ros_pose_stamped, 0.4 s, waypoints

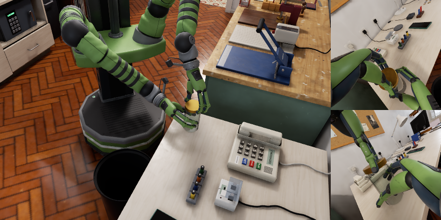R 754 125 799, 46 79 -41, 89 -40 24, 70, tips 14 0 147, 24 85 144, 5 86 144. L 756 110 884, 0 -1 -100, -98 -21 0, 69, tips 15 1 145, 23 -83 144, 6 -84 144. Camera 1476 -348 1621, -67 31 -68, 39 92 4
right_pose: {position: {x: 0.7537, y: 0.1251, z: 0.7987}, orientation: {x: -0.667, y: -0.509, z: -0.503, w: 0.207}}
right_gripper: {position: 0.0699}
right_thumb: {thumb_x: 0.0144, thumb_y: 0.0005, thumb_z: 0.1465}
right_index: {index_x: 0.0235, index_y: 0.0851, index_z: 0.1438}
right_middle: {middle_x: 0.0054, middle_y: 0.0856, middle_z: 0.1437}
left_pose: {position: {x: 0.7563, y: 0.1102, z: 0.8843}, orientation: {x: 0.777, y: -0.630, z: 0.002, w: 0.002}}
left_gripper: {position: 0.0692}
left_thumb: {thumb_x: 0.0151, thumb_y: 0.0008, thumb_z: 0.1452}
left_index: {index_x: 0.0229, index_y: -0.0829, index_z: 0.1441}
left_middle: {middle_x: 0.0060, middle_y: -0.0840, middle_z: 0.1438}

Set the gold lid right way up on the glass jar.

right_pose: {position: {x: 0.7534, y: 0.1248, z: 0.7954}, orientation: {x: -0.667, y: -0.509, z: -0.503, w: 0.207}}
right_gripper: {position: 0.0544}
right_thumb: {thumb_x: 0.0139, thumb_y: 0.0236, thumb_z: 0.1487}
right_index: {index_x: 0.0221, index_y: 0.0650, index_z: 0.1406}
right_middle: {middle_x: 0.0051, middle_y: 0.0736, middle_z: 0.1410}
left_pose: {position: {x: 0.7559, y: 0.1107, z: 0.8743}, orientation: {x: 0.776, y: -0.630, z: 0.002, w: 0.002}}
left_gripper: {position: 0.0548}
left_thumb: {thumb_x: 0.0153, thumb_y: -0.0072, thumb_z: 0.1470}
left_index: {index_x: 0.0223, index_y: -0.0768, index_z: 0.1436}
left_middle: {middle_x: 0.0061, middle_y: -0.0804, middle_z: 0.1433}
